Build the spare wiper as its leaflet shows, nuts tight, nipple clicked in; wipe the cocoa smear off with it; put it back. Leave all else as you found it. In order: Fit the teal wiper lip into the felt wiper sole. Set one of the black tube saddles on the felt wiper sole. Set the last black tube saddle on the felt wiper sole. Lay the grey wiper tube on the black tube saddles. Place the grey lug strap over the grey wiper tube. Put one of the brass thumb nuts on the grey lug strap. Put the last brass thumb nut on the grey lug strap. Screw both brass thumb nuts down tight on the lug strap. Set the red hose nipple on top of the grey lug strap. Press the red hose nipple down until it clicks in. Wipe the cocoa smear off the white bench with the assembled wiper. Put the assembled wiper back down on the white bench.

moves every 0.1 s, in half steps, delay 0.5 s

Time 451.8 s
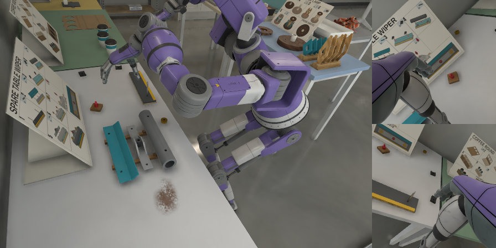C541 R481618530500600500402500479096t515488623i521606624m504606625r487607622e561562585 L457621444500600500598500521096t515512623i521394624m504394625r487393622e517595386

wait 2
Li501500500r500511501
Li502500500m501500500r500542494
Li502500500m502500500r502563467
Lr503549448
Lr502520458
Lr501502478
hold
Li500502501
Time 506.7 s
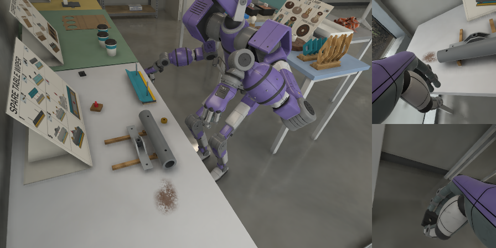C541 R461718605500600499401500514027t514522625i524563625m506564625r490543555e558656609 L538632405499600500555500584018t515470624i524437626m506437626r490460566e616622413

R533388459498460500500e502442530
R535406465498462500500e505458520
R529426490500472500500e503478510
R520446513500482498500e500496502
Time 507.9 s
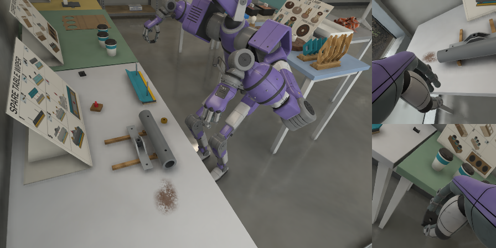C541 R469648600500600500409500459027t514522625i524563625m506564625r490543555e555629629 L538632405499600500555500584018t515470624i524437626m506437626r490460566e616622413

R497500494
R491504479500498500500t500520495e482512499
R482508458498494500500e467522499
R473508435498492502500e447526497
R468506416499492504500e428528494
R465500400499490504500e412528490
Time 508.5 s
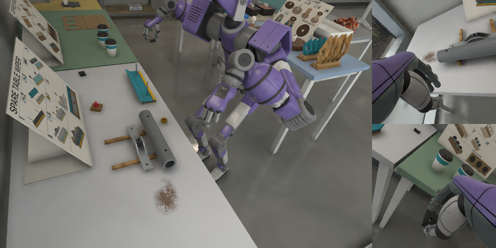C541 R468648599500600500409500459027t514522625i524563625m506564625r490543555e555629629 L538632405499600500555500584018t515470624i524437626m506437626r490460566e616622413

R466490388499488504500e393522485
R467480385497486505500e386514480
R472470387497486505500e381504475
R477462392497488505500e382492468
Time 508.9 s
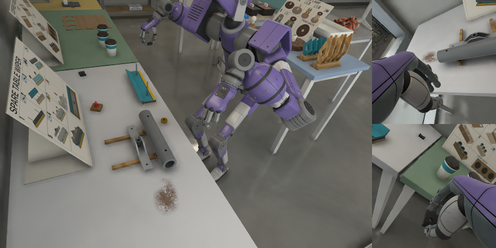C541 R463649586499600499411499455027t513522624i524563625m506565625r490543555e544634629 L538632405499600500555500584018t515470624i524437626m506437626r490460566e616622413

R482456400497492505500t503520496e388480465
R486454413497496505500e400472464
R489450423497498505500e410464464
R489448437495502505500e424454466
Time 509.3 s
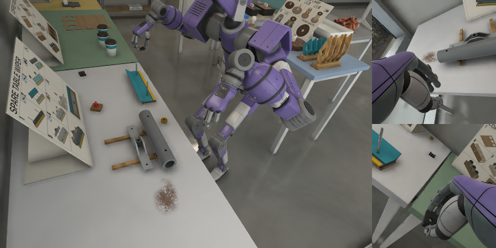C541 R456645562496600498416495446027t513522624i524563625m506565625r490543555e519637625 L538632405499600500555500584018t515470624i524437626m506437626r490460566e616622413

R491448451494506503500e440452474
R491448463496510503500e446450475
R491452477497514505500e461452483
R488456486497516505500e470454486
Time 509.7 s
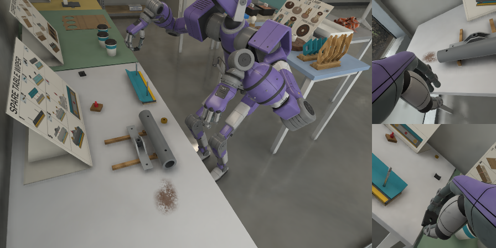C541 R452635542493600496418492443027t514522625i524563625m506565625r490543555e496630617 L538632405499600500555500584018t515470624i524437626m506437626r490460566e616622413

R489458493497516505500e479454491
R490462499496516503500e485460494
R491468505498516502500e489466495
R493476507500514502500e494468499
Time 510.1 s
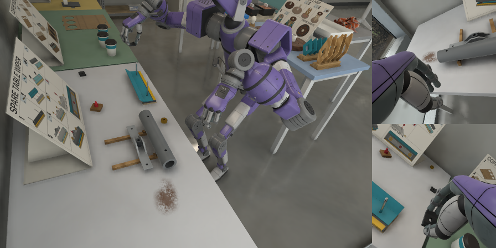C541 R450624534490599494415489449027t514522625i524563625m506565625r490543555e484619612 L538632405499600500555500584018t515470624i524437626m506437626r490460566e616622413

R495484505500508502500e498476502
R496490503498504500500e500488500
R498496500498502500500e500496498
Re500500498
